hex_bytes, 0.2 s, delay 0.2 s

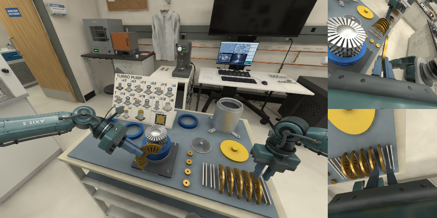R 354 455 237, -5 99 -12, 96 1 -27, 21. L -85 364 272, 81 56 -20, 0 -33 -94, 6. Base. Head 11 34. Camera 548, 0 57 82, 100 0 0

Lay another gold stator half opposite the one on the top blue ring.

800800800800800800CF97A06E869C704908507FFF800800800800800
